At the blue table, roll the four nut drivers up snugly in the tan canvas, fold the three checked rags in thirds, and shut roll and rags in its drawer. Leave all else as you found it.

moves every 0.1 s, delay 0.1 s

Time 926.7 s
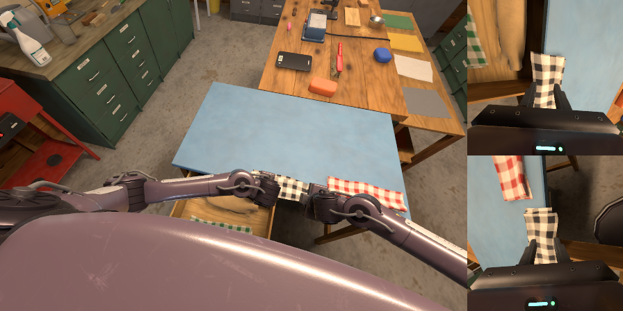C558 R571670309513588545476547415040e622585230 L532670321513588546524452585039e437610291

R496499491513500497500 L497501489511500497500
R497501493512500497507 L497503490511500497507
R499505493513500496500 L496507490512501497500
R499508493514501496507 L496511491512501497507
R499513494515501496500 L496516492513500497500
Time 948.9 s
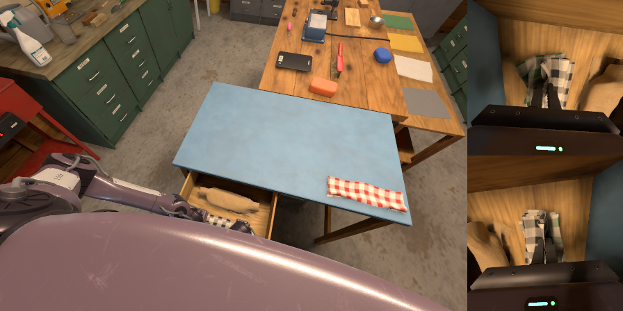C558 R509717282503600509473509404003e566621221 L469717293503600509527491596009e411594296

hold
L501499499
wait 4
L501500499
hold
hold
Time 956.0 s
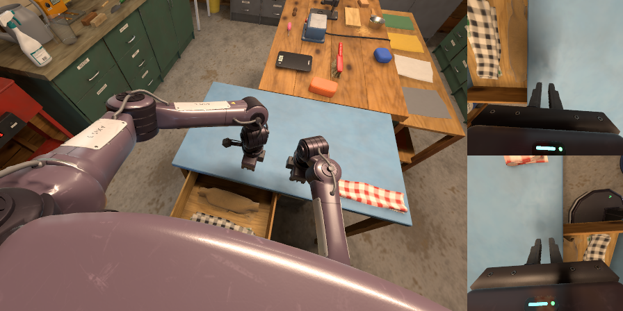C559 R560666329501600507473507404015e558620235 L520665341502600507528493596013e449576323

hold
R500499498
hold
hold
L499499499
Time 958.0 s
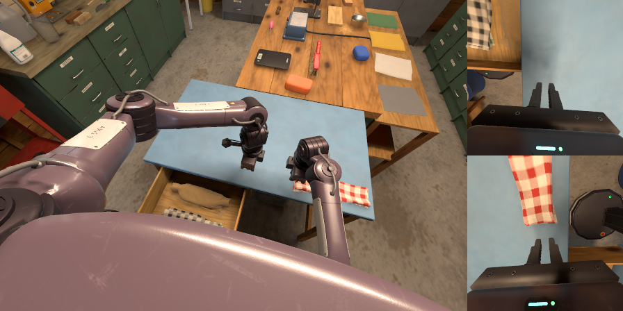C559 R560666329501600507473507404015e555620235 L519666340502600507528493596013e446576323

B507438500
B506439500
B506441500
B506444500
B506448500
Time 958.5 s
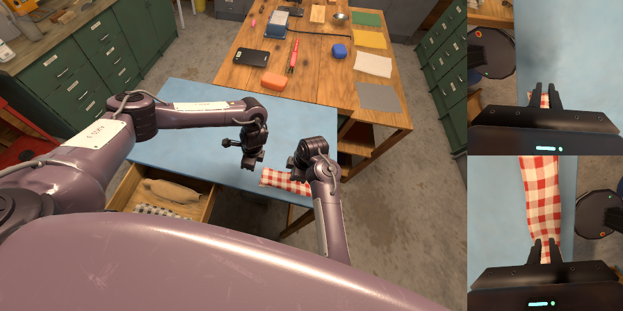C559 R560666329501600507473507404015e554620236 L519666340502600507528493596013e444576323

B505453500
B505459500
B504466501
B503474501
B502482500
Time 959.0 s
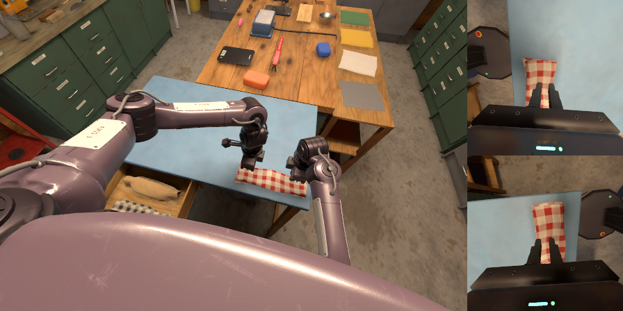C559 R559666329501600507473507404015e555620235 L519666340502600507528493596013e446576323

B501490500
hold
L498499499
hold
hold
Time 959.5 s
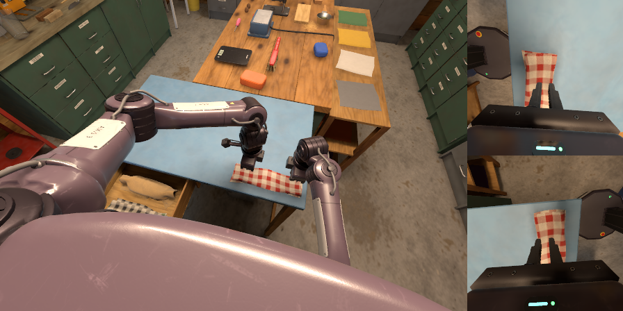C559 R560666329501600507473507404015e558620235 L519666340502600507527493596013e448576323

hold
hold
hold
hold
hold
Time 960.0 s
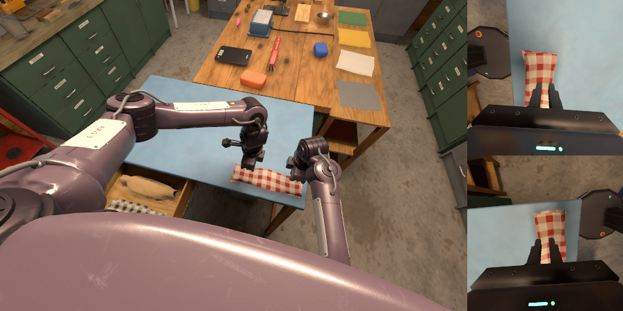C559 R560666329501600507473507404015e557620235 L519666340502600507528493596013e448576323

R499506499499500500500 L499507499499500500500
R499514500497500500500 L500514499497500501500
R500516501496500501500 L501516500497500501500
R501515500497500501500 L501516500497500501500
R500514500498500500500 L500515499497500501500
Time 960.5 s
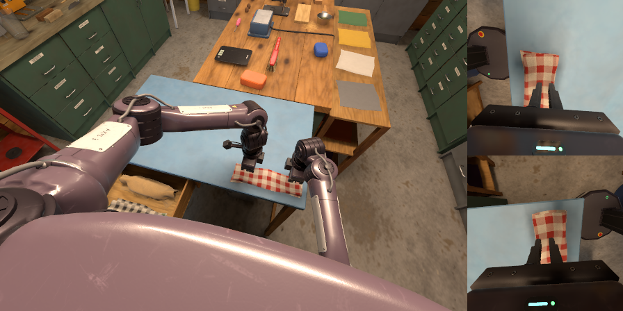C559 R560672329500600502472502404015e558620237 L520672341501600503528497596013e451578322

R499513499498501500500 L500513499
R499511499 L499511499499500500500
R499509499500500500500 L499510498
R500509499 L500509499
R500508499 L500507499
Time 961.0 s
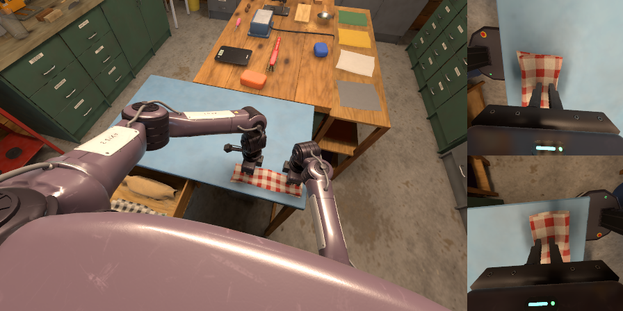C559 R560679329500600500472500404015e559620239 L520679341500600500528500596013e454581320

R500504499 L499504499
L499501499
R500500499
hold
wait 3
R499500499
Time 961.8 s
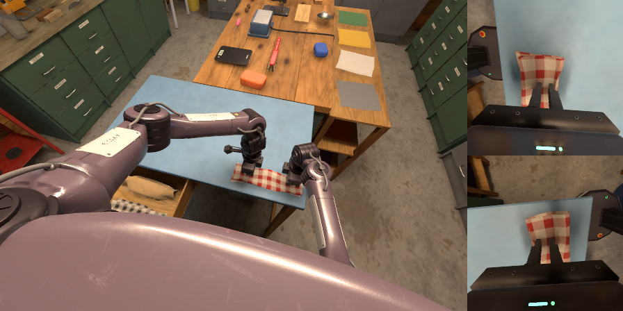C559 R560681330500600500472500404015e559620239 L520680341500600500528500596013e455581320

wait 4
R500500500
R500501500
L499501499
hold
hold
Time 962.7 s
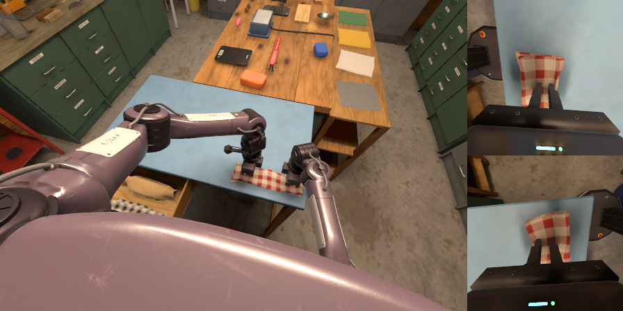C559 R560681330500600500472500404015e559620239 L520680341500600500528500596013e455581320

R499500496 L499500497
R498501492 L497500493
R497500490 L496500490
R497500489500500500497 L497500489
R497500489500500500496 L498500489
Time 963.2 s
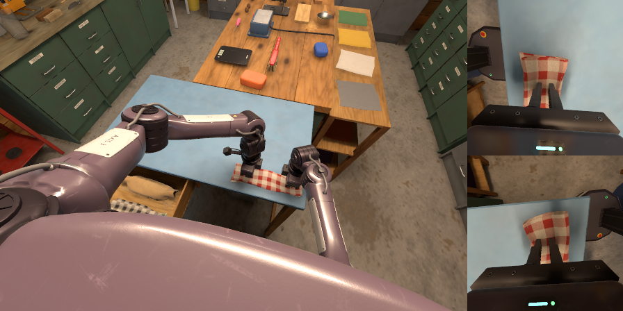C559 R559681327500600500472500404015e559620236 L519681338500600500528500596013e453582319

R497501489500500500509 L497500490
R497501489 L497500490
R497501489 L497500490
R497501489 L497501490
R497501489 L497502489
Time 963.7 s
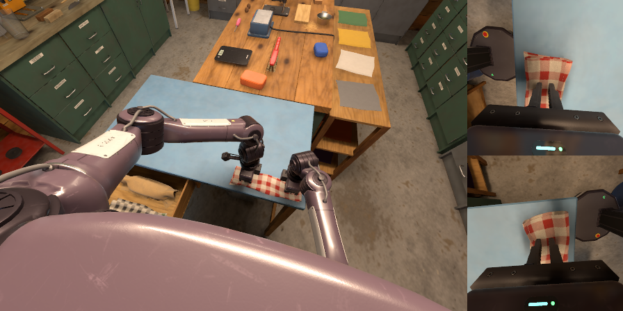C559 R558681323500600501472501404015e559621231 L518681334500600500528500596013e450583319

R497501488 L497502489
R497501489 L496502489
R497501489 L496501489
R497501489 L496501489
R498501491 L497501491
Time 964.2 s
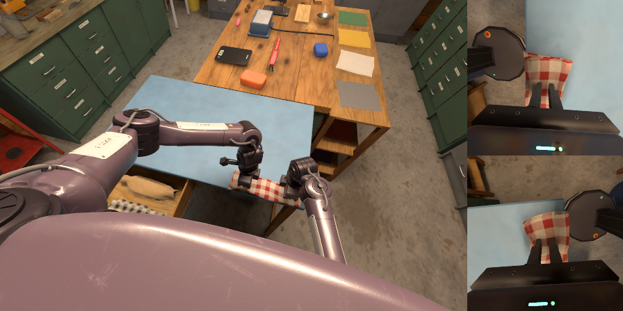C559 R556681317500600501472501404014e558621226 L516681328500600500528500596013e448584319

hold
hold
hold
R500494499501500500500 L499494499501500500500
R501487498502500499500 L499487498503501500500
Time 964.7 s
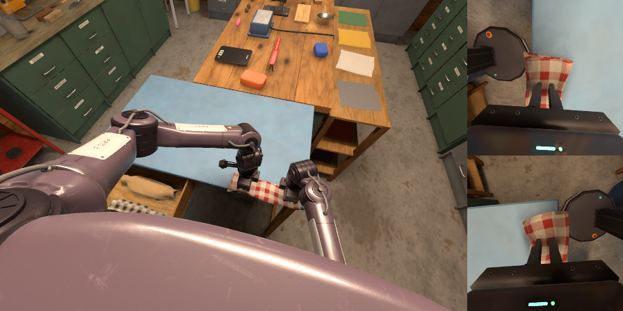C559 R556681315500600500472501404014e558621224 L515681326500600500528500596013e447585318

R500483496503500499500 L500483496504501499500
R499484494504500499505 L499484495505500499506
R499487493509500497500 L497487493509500498500
R499491491513500496510 L498491491513500496511
R498493489515500496500 L497494488515500496500
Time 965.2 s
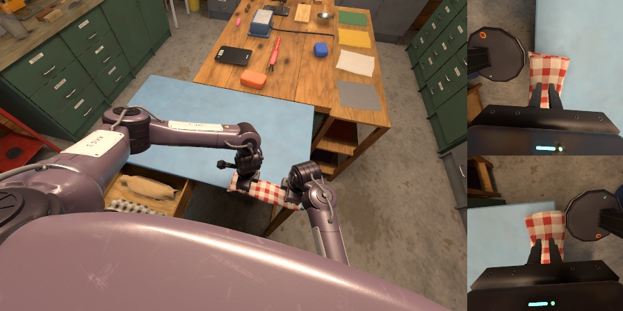C559 R555674313502600507472507404014e561621217 L515674325502600508528492596013e442583319

R496494488516500496505 L496495486515500496506
R495495487516500496500 L497495486515500495500
R494496487515499496506 L497496486515500495505
R495497487514499496500e561471514 L497496487514500496500e497501499
R496498488513500497505e545474521 L496497489513500497505e501498501
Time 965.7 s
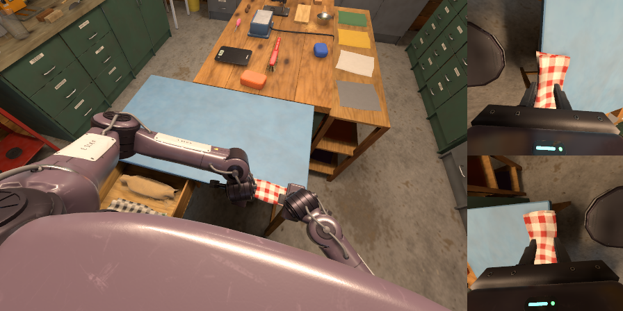C558 R553671307511592538475540412035e593611209 L513671318511592538526460588035e436585317

R496500488513500497500e529482525 L497498490514500496500
R497502488513500496500e512493522 L497500490514500496500
R497505488514500496506e498503513 L496504489514500496507
R497509489515501496500e490509505 L496509490515500496500
R499514491515501495507e485512501 L497514493516500496506
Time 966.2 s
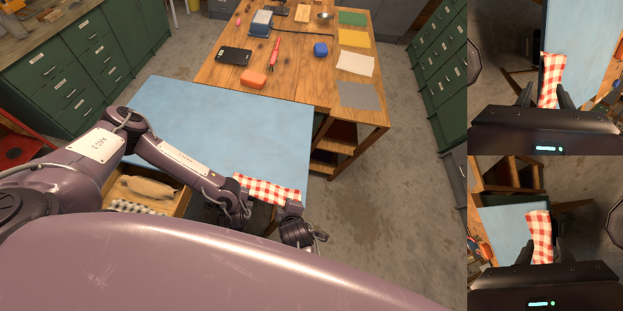C559 R552671301517578561479563425046e607603219 L511671312517578561522437574047e442582320

R499518493515501495500 L498518495515500495500
R499521496516500495507 L498521497515500496507
R498521497516500496500 L498522497515500496500
R498515497512500497500e480511494 L498516496511501497500
R498507497 L499506497505501498500
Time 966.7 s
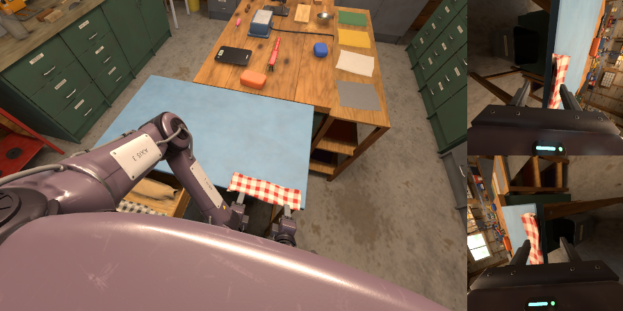C558 R551681298523554581485584448060e596611219 L510682310523554581515416552060e465586316

hold
hold
L499500500
hold
hold
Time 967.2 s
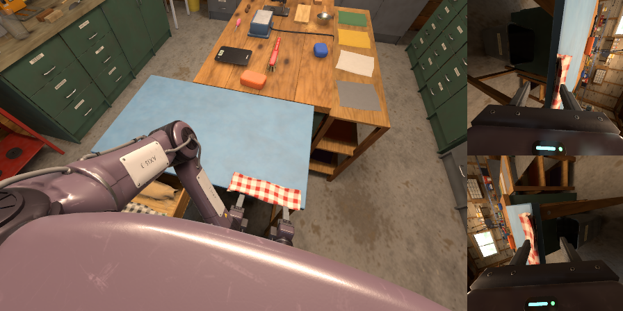C558 R551684298524550583486586452060e594612217 L510683310525550583514413548060e468588314

hold
hold
R499499499
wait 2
R500498504498500500500 L501498505499499501500
R501496510497500501497 L503496511497499501497
R502496512497500501500 L504496514496500501500
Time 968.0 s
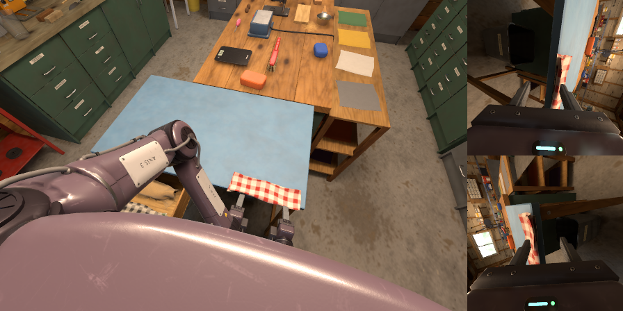C558 R551683299524552582486586450060e594612218 L511683311524551583515414549060e467588314

R503496512496500501500 L503496514496500501500
R503496511496500501500 L503496513496500501500
R502497510496500501500 L503497512496500501500
R502499510 L503499510
R502501508 L502502509499500500500
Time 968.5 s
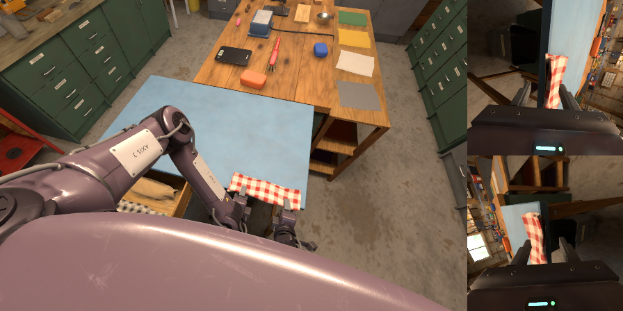C559 R553681305523558578484581444057e597610220 L513681318522558578516418555057e465581319

R502503506 L501504507
R501505505 L501505505
R500505502 L500505502
R499505500 L499505500
R498505499 L499505499
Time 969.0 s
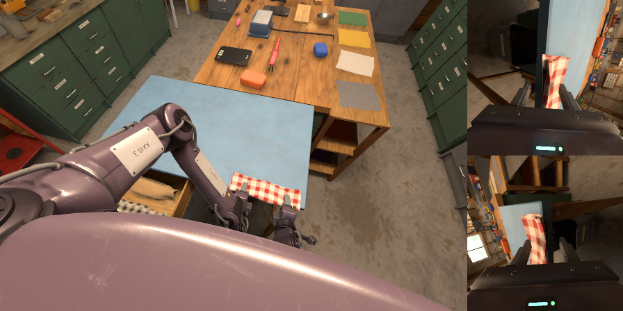C559 R554684309523558578484581444057e597610222 L514684322522559578516419556057e466581319

R499505499 L500505499
R499505499 L500505499
R499505499 L499505499
L499503499
hold
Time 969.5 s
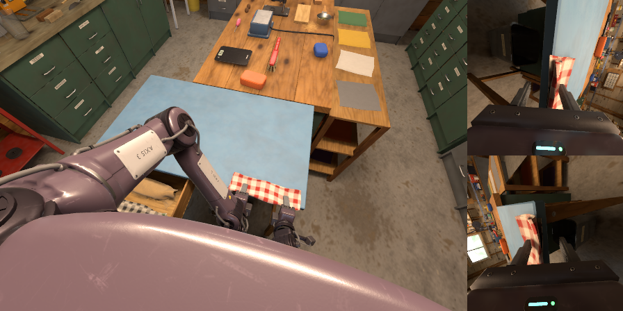C558 R554687309523558578484581444057e596611222 L514687322522559578516419556057e468582318

hold
R500500499 L499500499
R500501499
L499501499
R499501499
L499501499
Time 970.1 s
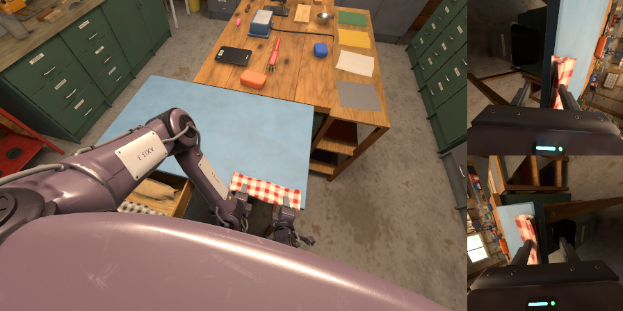C558 R554687309523558578484581444057e596611222 L514687322522558578516419556057e468582317

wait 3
R499501499
hold
hold
R499501498 L499501497
L498501495
R498501497 L498501494
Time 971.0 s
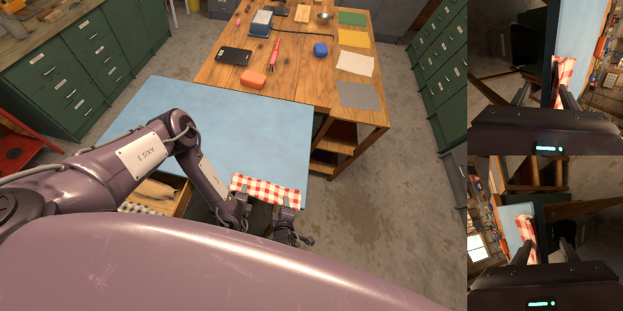C558 R554687309523558578484582444058e595611222 L514687322523558578516418556058e468583317

R498501496 L497501494
R498501496 L497501494
R498501496 L498501494
R498501496 L498501494
L498501494
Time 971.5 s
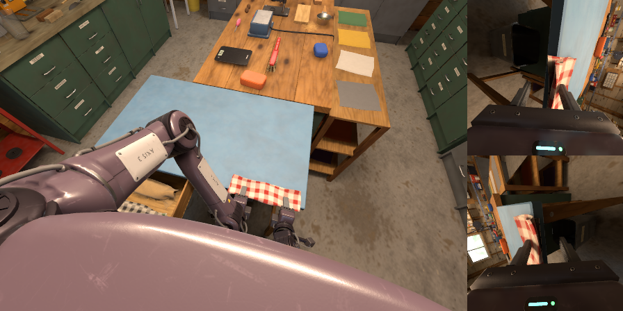C558 R554687308523558578484582444058e595612222 L513687319522558578516418556058e468583317

R499501497 L498501496
hold
hold
hold
R499498499 L499499499
R499495499 L499496499
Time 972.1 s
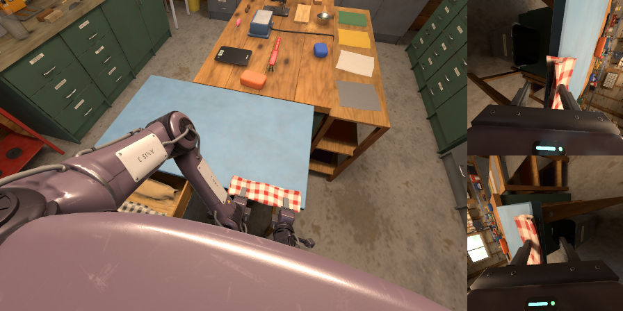C558 R553687307523558578484582444058e595612221 L513687318523558578516419556057e468584317

R500494500 L499494500
R500493500 L499493500
R499493501 L500493501
R499494502 L500494503
R500496503 L501496504
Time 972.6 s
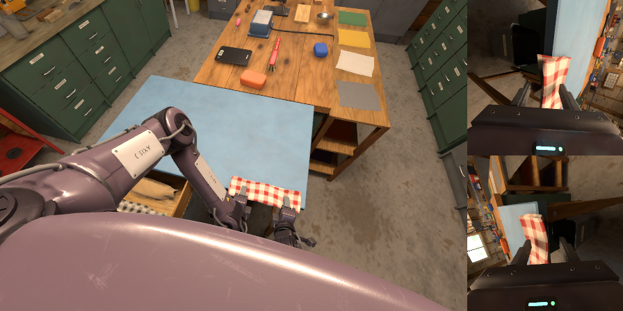C558 R553684308523558578484581444057e597611221 L513684319522559578517419556057e466582318

R501497503 L501497504
R501497504 L501498505
R500498504 L501498504
L500498503
R500499500
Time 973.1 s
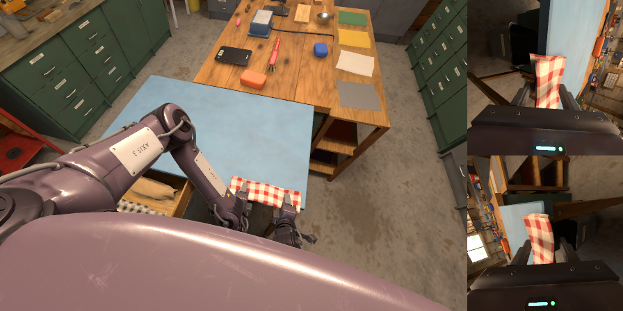C559 R554683310523558578484581444057e597610222 L514683321522559578517419556057e466581319

hold
R499499499500500500492 L499500499500500500492
hold
R499499499
L499499499
hold
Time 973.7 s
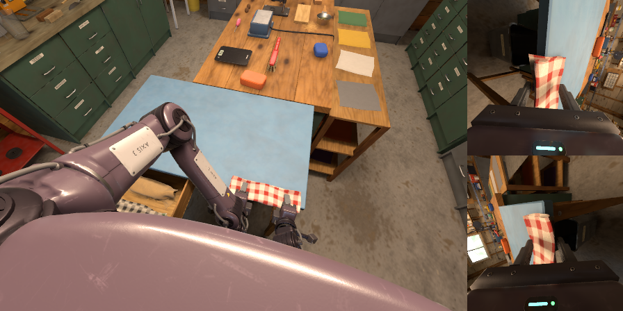C558 R554683310522559578484581444049e597610222 L514683322522559578517419556057e466580319

hold
R499499499500500500493 L500499499500500500493
R499499498 L499499498
R499498498500500500493e502499504 L499498497500500500493
R499497497 L499497498
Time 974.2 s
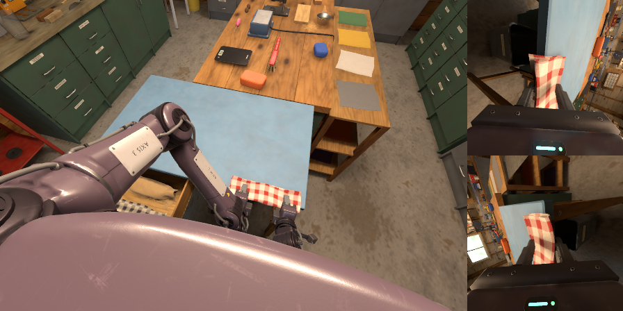C559 R554683310522559578484581444042e597610222 L514683321522559578517419556042e465580319

R499497498500500500493 L499497498500500499493
R499498498 L499498498
R499498497500500500493 L499498497500500500493
R498498497 L498499497
R498498498500500499493 L498499497501500500493
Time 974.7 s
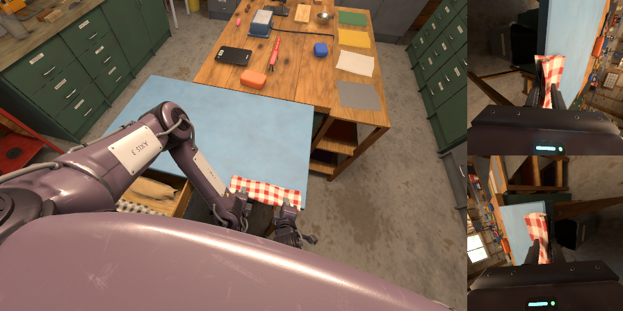C559 R554682309522559578483581443021e598610222 L514682320523559578516419557021e465580319

R499499498
R499499497500500500486 L499499498500500500486
R499499497 L499498498
R499500497 L499498498
R499501497 L499501497
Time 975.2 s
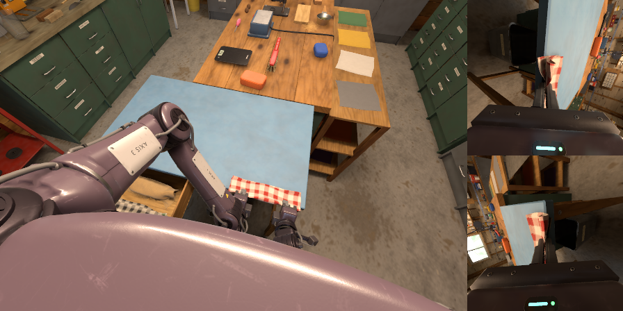C558 R553681308523559578484581444003e598610222 L513681320523558578516419556003e464580320

R499500496 L499500497
L499500497
R498501497 L498500497
R498500497500500500500
L499500498
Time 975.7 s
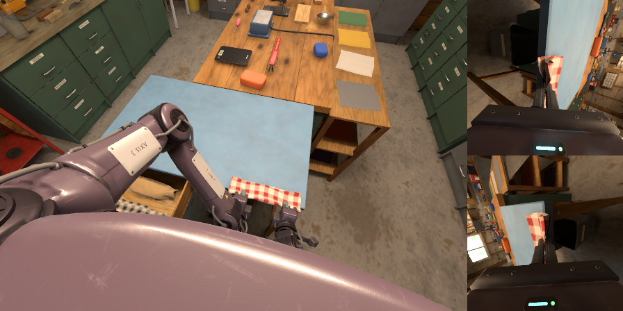C558 R553681307523559578484581444003e598610221 L513681319523558578516419556003e464581319

hold
hold
hold
R499496499498500500500 L499496498498500501500
R499491498496500501500 L499491498496500501500
R499488498495500502500 L498489498495500501500
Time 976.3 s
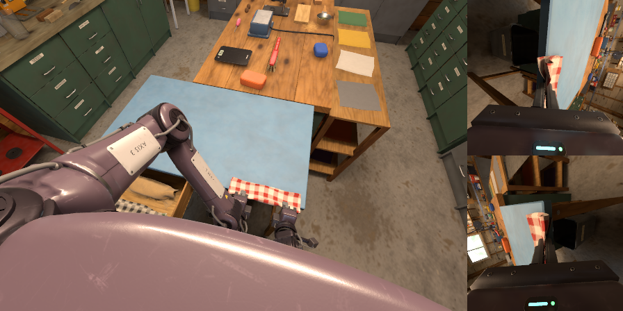C558 R553680307523559577484580443003e598610221 L513680318522559577517419557003e463581320

R498487498495500501500 L499488498495500501500
R498487497495500501500 L498488496495500501500
R498488496495500502500 L497487496495500501500e483496502
R497487495494500502500 L497486495494500502500e480499501
R496486494494500502500 L497486494493500502500
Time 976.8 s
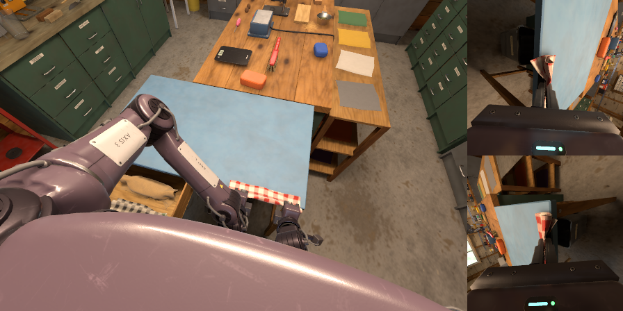C559 R553674305520568571481574435003e603607220 L512674317521567571519426565003e454577322

R496486493493500502500 L496487493493499502500
R496487492493500501500 L496487492494500502500
R495487492493500501500 L496487492494500502500
R496488493494501502500 L496488493494500501500
R497492496 L497493496496500501500
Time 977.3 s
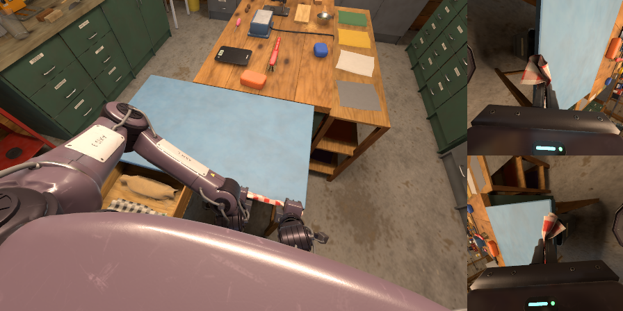C558 R551666302518577561479564426003e605605220 L511666313518577562521436574003e438582319

R499497498499500500500
hold
L500499499
hold
hold
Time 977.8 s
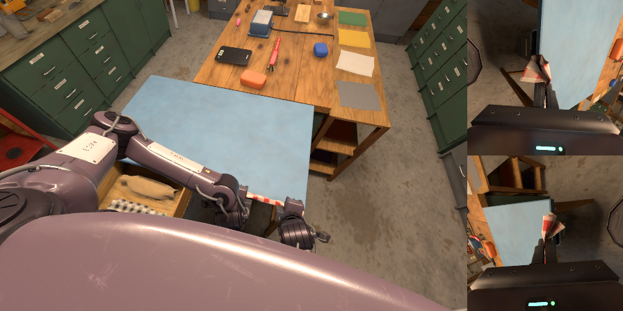C559 R550665301517579559478561424003e606604220 L510665312517579559522439576003e434584317

hold
hold
B500503500
B499509500
B498516500
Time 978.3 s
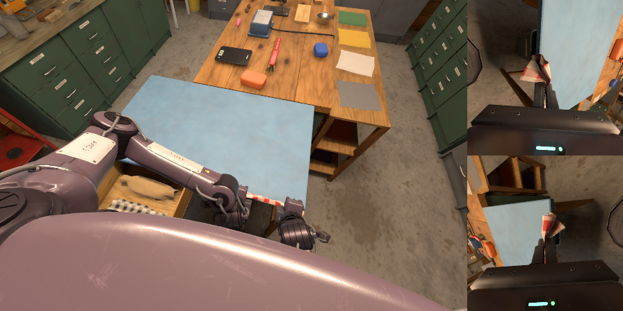C558 R550665301517579559478562424003e605604220 L510665312517579559522439576003e434584317

B497524500
B496531499
B496537499
B495543500
B495548500
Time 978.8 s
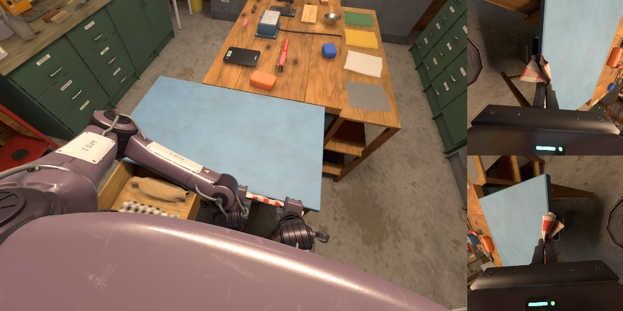C558 R550665301517579559478562424003e607605220 L510664312517579559522439576003e436584317

B494552499
B494556499
B493559500
B493562500
B492564499
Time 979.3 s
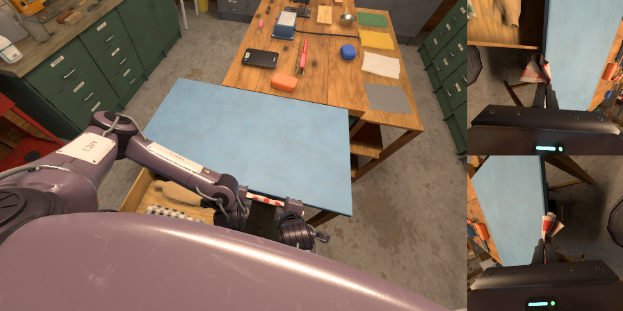C558 R550665301517579559478562424003e609605220 L510665312517579559522439576003e437584316

B492565499
B493564500
B493563500
B493562499
B493560499
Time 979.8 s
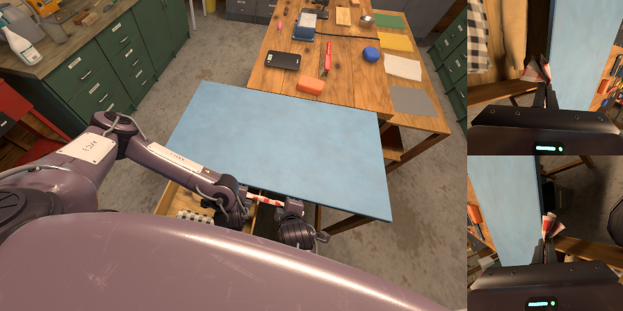C559 R551665301518579559478562424003e609604220 L510665312517579559522439576003e438584316

B494556499
B494551500
B494547500
B495542500
B496536499
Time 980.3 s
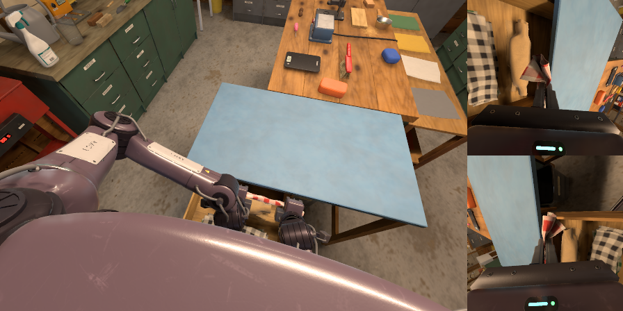C559 R551665301518579559478562424003e606604220 L510665312517579559522439576003e435584317

B497529499
B497522500
B498516500
B499508500
hold
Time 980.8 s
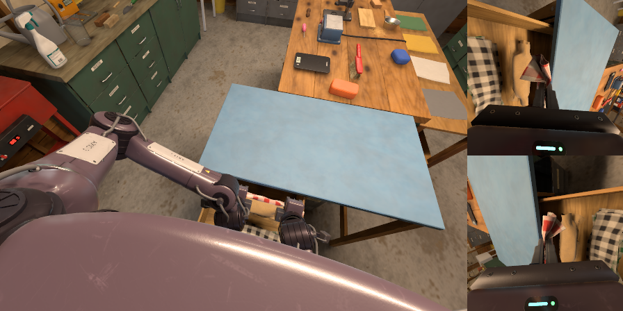C559 R551665301518579559478562424003e607604220 L511665312517579559522439576003e436584317

hold
hold
hold
hold
hold
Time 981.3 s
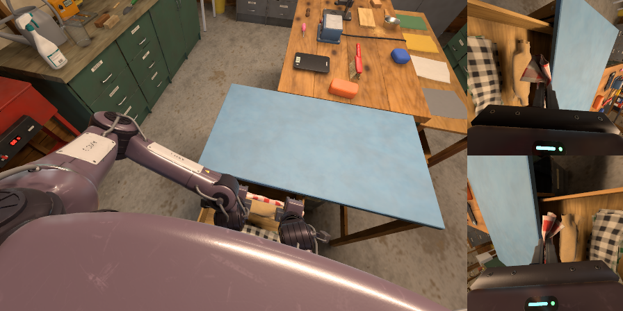C558 R550665301517579559478561424003e605604220 L510665312517579559522439576003e434584317

hold
hold
R499501498 L500501498
R496509496499500500500 L497509495499500500500
R493518493497500501500 L493518493497500501500
